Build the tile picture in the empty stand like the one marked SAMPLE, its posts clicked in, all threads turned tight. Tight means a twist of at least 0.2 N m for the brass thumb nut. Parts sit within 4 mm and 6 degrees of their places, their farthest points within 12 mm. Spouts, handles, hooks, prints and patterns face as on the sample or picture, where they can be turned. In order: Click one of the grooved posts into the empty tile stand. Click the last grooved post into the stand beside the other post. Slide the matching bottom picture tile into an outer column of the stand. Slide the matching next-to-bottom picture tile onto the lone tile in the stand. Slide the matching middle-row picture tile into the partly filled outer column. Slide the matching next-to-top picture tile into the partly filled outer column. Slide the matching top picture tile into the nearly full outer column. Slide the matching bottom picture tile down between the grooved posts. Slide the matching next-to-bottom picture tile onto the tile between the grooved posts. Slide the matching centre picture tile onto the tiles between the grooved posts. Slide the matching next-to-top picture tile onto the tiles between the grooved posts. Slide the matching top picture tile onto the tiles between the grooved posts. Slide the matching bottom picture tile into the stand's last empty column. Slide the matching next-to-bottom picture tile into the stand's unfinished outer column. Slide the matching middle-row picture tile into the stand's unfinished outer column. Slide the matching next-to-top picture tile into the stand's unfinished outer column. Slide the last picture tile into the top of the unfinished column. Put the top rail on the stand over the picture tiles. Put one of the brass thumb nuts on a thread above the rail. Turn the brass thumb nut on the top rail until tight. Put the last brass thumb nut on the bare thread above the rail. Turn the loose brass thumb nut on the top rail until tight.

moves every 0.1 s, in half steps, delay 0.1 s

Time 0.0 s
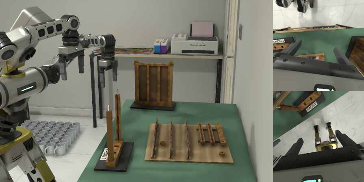C517 R438602623500600500456500410110e385561576 L468635704500600500544500590110e424592760

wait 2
L502500498498502498500
L506500496496506496500
L509502491494510492500e496502502
L513502487491514491500e492500504
L515500485491518487500e492506506
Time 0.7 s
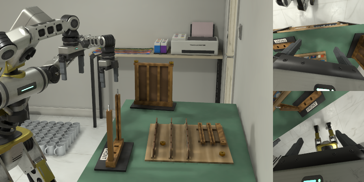C517 R438602623500600500456500410110e385561576 L469635703504600496549501587110e423593761

L519498483489522483500e493512508
L523496479487526479500e493514508
L526494472484530475500e491516511
L528492468484536473500e493518510
L530486464484538467500e493522510
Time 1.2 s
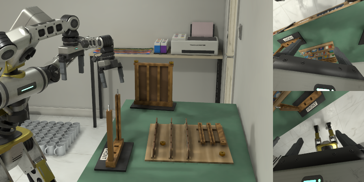C517 R438602623500600500456500410110e385561576 L475634697520596481569500572110e421596763

L529480458484542461500e493526510
L531472454485544455500e493524510
L533464448487546451500e499524508
L532456442486550443500e499528508
L532444438486548435500
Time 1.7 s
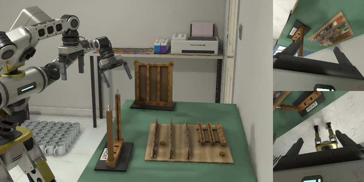C517 R438602623500600500456500410110e385561576 L484627684543579456588475540110e420602765

L534432436484544431500
L534424438480536431500
L537420444478528433500e518532499
L535416450474522436500e526536494
L533414454470518438500
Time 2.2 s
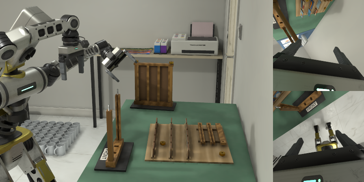C517 R438602623500600500456500410110e385561576 L493607668560534427566428520110e423611766

L526416460468516440500
L518418467468514440500
L508422473470514438500
L492426474474516434500e537528480
L470432472479516425500
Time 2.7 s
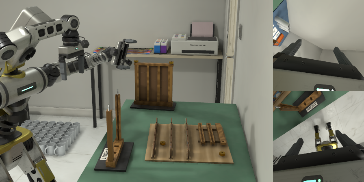C517 R438602623500600500456500410110e385561576 L498585658551478417521409536110e432620762

L444436467486516411500
L417450461494514398500e540514471
L399468454501510390500e540502467
L385486453505506383500e536494470
L381508453505506381500e532484474
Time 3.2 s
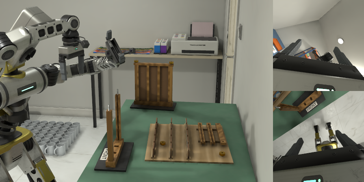C517 R438602623500600500456500410110e385562576 L478572648501447415446428544110e442624755

L385530457505508383500e530478474
Re502500500 L393552463507512385500e526474472
L406570470507516387500e522470475
L423584479507520391500e520464475
L439596488509524395500e517460477
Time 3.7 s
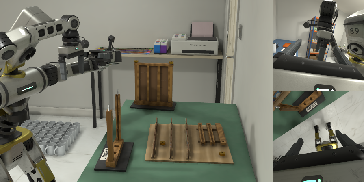C517 R438602623500600500456500410110e385561576 L449585638448482417415510551110e450618747

L460602499514526401500e513460479
L481604509516528407500e509456479
L501600520518530411500e505456482
L518592529521532417500e501456486
L532580538523530424500e497456488
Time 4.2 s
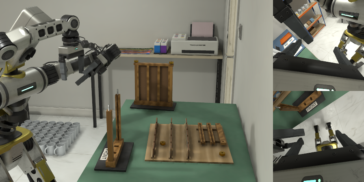C517 R438602623500600500456500410110e385562576 L443612640439546435467559573110e453607741

L543568545526528432500e495458488
L551554549530526440500e495460488
L555540553531524446500e493462488
L555530553529522452500e489462491
L553518553529520458500e490466493
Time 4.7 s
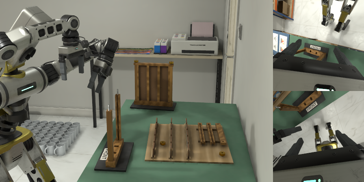C517 R438602623500600500456500410110e385561576 L454627651463585463516545588110e451596738

L549508551528516462500e490470495
L545502547526514468500e490474497
L539498544522512475500e490478497
L532494536519508479500e490482497
L526492528517506483500e492484497
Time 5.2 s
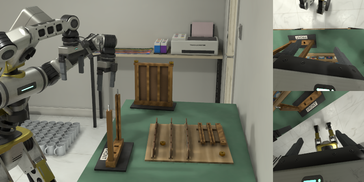C517 R438602623500600500456500410110e385561576 L468629666492599491541511590110e448588737

L519494523513504489500e496488496
L511496515508502494500
L504498508
hold
L500500498502500500500
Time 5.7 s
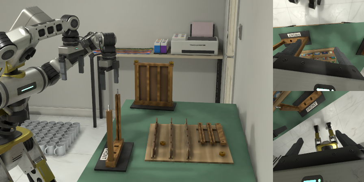C517 R438602623500600500456500410110e385561576 L472628670500600499544501590110e447586737

hold
L500500500500500500500
B500500502
B500500510
B500500521
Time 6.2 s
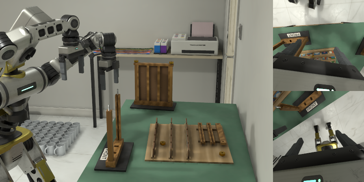C517 R438602623500600500457500410110e385561576 L472628671500600500543500590110e447586737

B500500533
R500500502 L500500502 B500500544
R500500502 B500500554
L500500502 B500500562
R500500502 B500500569
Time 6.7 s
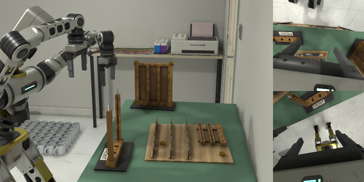C517 R442602636500600500471500404110e395561580 L467628689500600500529500596110e435586748

B500500574
B500500576
L498500500 B500500577
B500500576
B500500573
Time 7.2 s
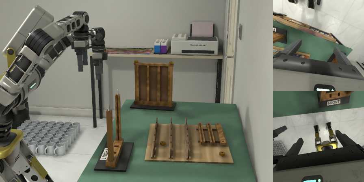C517 R443602661500600500499500400110e414561594 L453628718500600500501500600110e405586766

B500500568
B500500562
B500500553
L502500500 B500500544
B500500533
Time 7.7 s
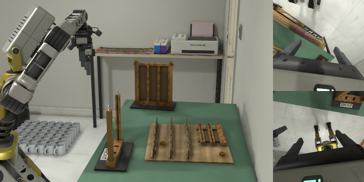C517 R439602681500600500523500403110e427561609 L435628739500600500477500597110e376586774

B500500522
R502500498 B500500510
L502500498 B506500502
B519500499
B535500499
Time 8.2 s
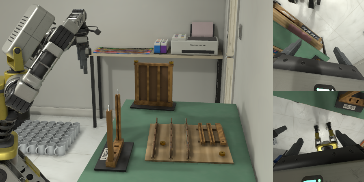C517 R438602685500600500528500404110e431561615 L431627743500600500472500596110e368586776

B548500500
B554500500
B555500500
B551500500
B541500500
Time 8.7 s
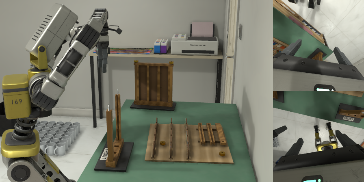C517 R462602692500600500528500404110e455561621 L455628750500600500472500596110e392586782

B527500500
B512500500
B501500496
B498500489
B499500481
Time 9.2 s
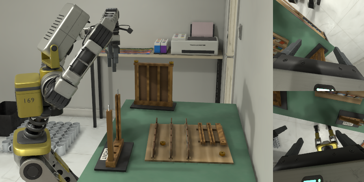C517 R475602695500600500528500404110e467561625 L468628753500600500472500596110e405586786

B500500473
R502500498 B500500465
L500500498 B501500457
B501500450
L502500498 B500500444
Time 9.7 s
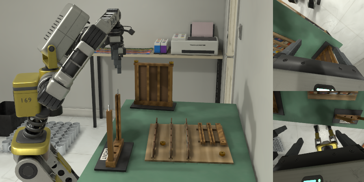C517 R477602686500600500517500401110e462561617 L477628744500600500483500599110e419586784

B500500438
B500500433
L502500500 B500500428
B500500424
B500500422
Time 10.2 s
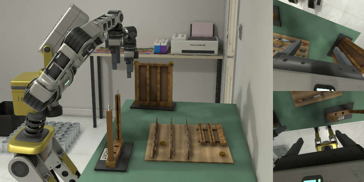C517 R480602663500600500489500401110e448561602 L496628719500600500510500599110e447586774

R500500498 B500500420
B500500418
B500500417
B500500418
B500500420
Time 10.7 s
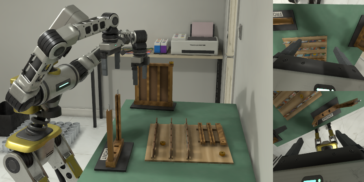C517 R475602636500600500460500409110e427561588 L508628685500600500540500591110e478586753

B500500422
B500500425
B500500428
B500500433
R500500502 B500500438
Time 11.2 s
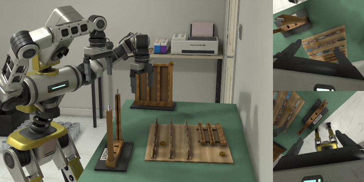C517 R465602616500600500437500422110e403561582 L509628655500600500563500578110e500586725

B500500444
B500500450
B500500457
L500500502 B500500465
B500500473
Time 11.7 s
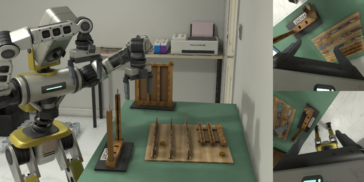C517 R453602602500600500422500438110e386561582 L504628630500600500578500562110e510586702

B500500481
B500500489
R502500502 L500500502
hold
hold
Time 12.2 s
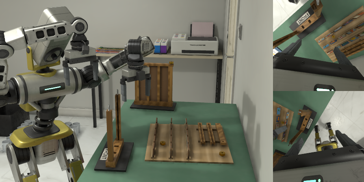C517 R450602600500600500419500442110e381561583 L503628625500600500581500558110e513586695

hold
L508506501500492500460
L516512503500484500460
L526516504500476500460
L532520506500470500460
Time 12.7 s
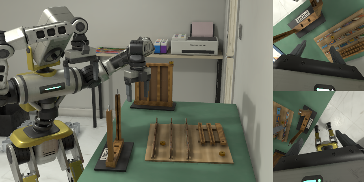C517 R450602600500600500419500442110e382561583 L505629626500600500576500565070e513587696

L537524508500466500460
L541526507500464500470
L540526505500464500500
L538524506500464500500
L539524508500464500500e501506510
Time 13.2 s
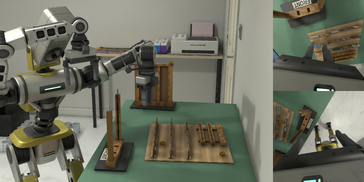C517 R450602600500600500419500442110e382561583 L514635627500600500554500584029e514591698

L539526508500464498500
L539524508500464498500
L539524508500464500500
L538524506500464500500
L538524506500464500500
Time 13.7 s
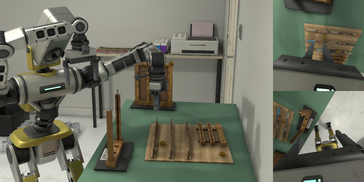C517 R450602600500600500419500442110e382561583 L526642629500600500519500598029e515593700

L541524507500464500500e506520504
L539526508500464500500e506520504
L539526508500466498500e506516500
L538524506500466498500e506518500
L538524506500464500500e506520498
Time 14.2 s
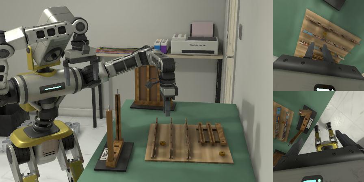C517 R450602600500600500419500442110e382561583 L537649631500600500486500599029e517598701

L539526508500464500500
L539524508500464498500
L539524508500464500500
L539526508500464500500
L538526506500464500500
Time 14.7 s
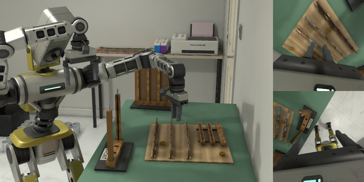C517 R450602600500600500419500442110e382561583 L547656633500600500453500588029e518602699

L538524506500464498500
L541524507498464498500e505516492
L539524508500464500500e505518490
L539526508500464500500e505512486
L538524506500466498500
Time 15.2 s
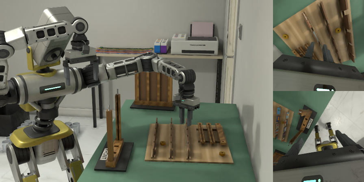C517 R450602600500600500419500442110e382561583 L558663635500600500426500567029e519605696

L539524508500464498500
L539526508500464500500
L540526505500464500500
L538524506500464500500
L538524506498464500500
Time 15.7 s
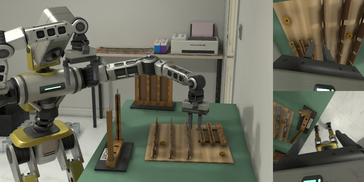C517 R450602600500600500419500442110e382561583 L569670637500600501407500538029e520607691

L536522506498466498500
L532522506500470498500
L526516504500478500500
L518512503500484500500
hold
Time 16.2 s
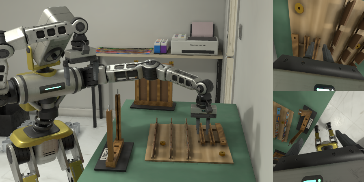C517 R450602600500600500419500442110e382561583 L577675639500600500401500512029e521611683

hold
hold
hold
hold
L500516500
L500532498
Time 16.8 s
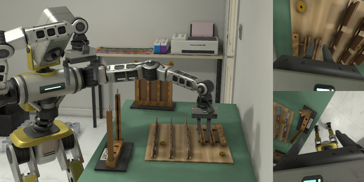C517 R450602600500600500419500442110e382561583 L578676639500600500400501509029e521612683

L500542498
L500542498
L500536498
L500528498
L500518500
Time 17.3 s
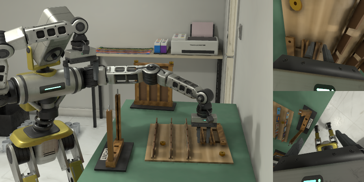C517 R450602600500600500419500442110e382561583 L578687638500600500400500510029e521616681

hold
hold
L500498500502500500471
hold
hold
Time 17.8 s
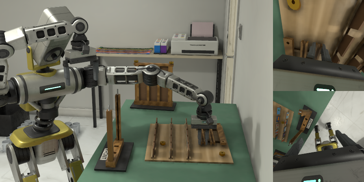C517 R450602600500600500419500442110e382561583 L578688638500600501400500510019e521617680

hold
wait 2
L500478500
L500454500498500500500
L500426500492500501500
L500410502488500503500
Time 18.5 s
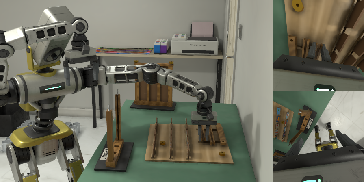C517 R450602600500600500419500442110e382561583 L578683638501600500400501510019e521615681

L498400498478500503500e496462536
L493398486470500504500e493466543
L484408463466500504500e494478532
L476422439464500504500e495486520
L472434430464500504500e495488516
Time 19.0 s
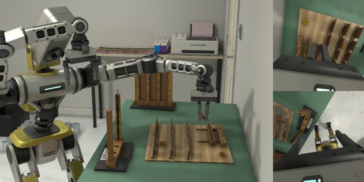C517 R450602600500600500419500442110e382561583 L575655633498597474400500509019e520607691

L472438432464500502500
L472442438462500502500
L472444442462500504500
L473446446464500504500
L473448450464500504500
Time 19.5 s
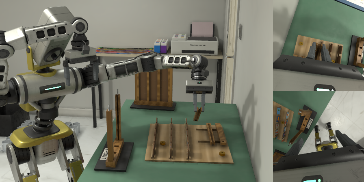C517 R450602600500600500419500442110e382561583 L568641617495584446400500509019e519605696

L473452456464500504500
L475456459464500502500
L475460459462500502500
L474462462462500504500
L474466468464500504500
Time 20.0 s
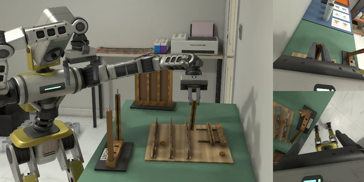C517 R450602600500600500419500442110e382561583 L560627603493558419400500509019e519609702

L474470472464500502500
L474474474464500502500
L474480474464502504500
L474496476462502504500
L479516479464500504500
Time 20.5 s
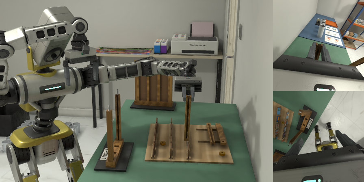C517 R450602600500600500419500442110e382561583 L553620595491527404400500510019e518614707

L484538495468500504500
L491552511472500502500
L499550518480500501500
L503540516488500501500
L501522510
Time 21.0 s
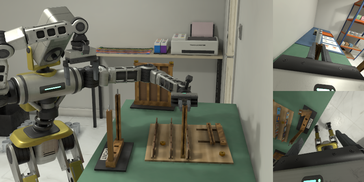C517 R450602600500600500419500442110e382561583 L551631596491502400400500509019e517623711

hold
L498500500500500500500
hold
hold
hold
L500508500500500500509
